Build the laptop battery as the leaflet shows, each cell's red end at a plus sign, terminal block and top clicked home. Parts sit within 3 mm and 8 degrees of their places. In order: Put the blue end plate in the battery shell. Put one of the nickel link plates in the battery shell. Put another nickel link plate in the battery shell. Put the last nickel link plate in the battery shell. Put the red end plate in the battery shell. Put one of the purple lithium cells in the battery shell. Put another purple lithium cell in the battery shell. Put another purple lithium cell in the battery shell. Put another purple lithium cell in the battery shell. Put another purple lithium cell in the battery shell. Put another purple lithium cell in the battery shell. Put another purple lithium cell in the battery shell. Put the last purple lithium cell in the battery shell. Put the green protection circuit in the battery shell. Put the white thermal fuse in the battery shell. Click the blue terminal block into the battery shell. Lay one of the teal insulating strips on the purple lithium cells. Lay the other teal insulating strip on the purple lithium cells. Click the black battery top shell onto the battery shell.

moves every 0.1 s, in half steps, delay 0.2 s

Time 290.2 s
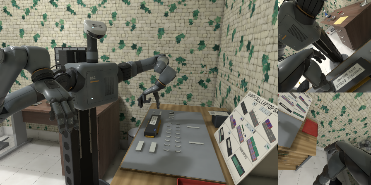C513 R438556393500600501578501438096t517487622i529606623m506607625r482607621e354562429 L510577519499600500596501474083t517503624i528404625m506403625r487460567e536516595

L484506503
L494504502
hold
L500500500
hold
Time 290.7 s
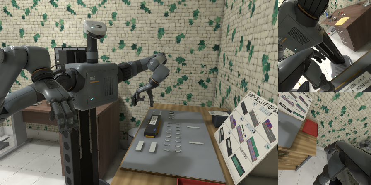C513 R439555393500600501578501438096t517487622i529606623m506607625r482607621e354562429 L505577520499600500596501474083t517503624i528404625m506403625r487460567e536515595

hold
hold
hold
hold
hold
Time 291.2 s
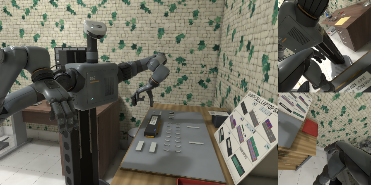C513 R439555393500600501578501438096t517487622i529606623m506607625r482607621e354562429 L505577519499600500596501474083t517503624i528404625m506403625r487460567e536515595

hold
hold
hold
hold
hold
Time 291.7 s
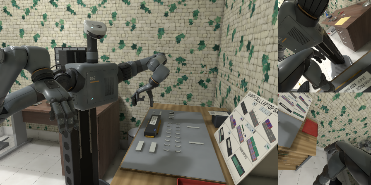C513 R438555393500600501578501438096t517487622i529606623m506607625r482607621e354562429 L505577519499600500596501474083t517503624i528404625m506403625r487460567e536515595

done
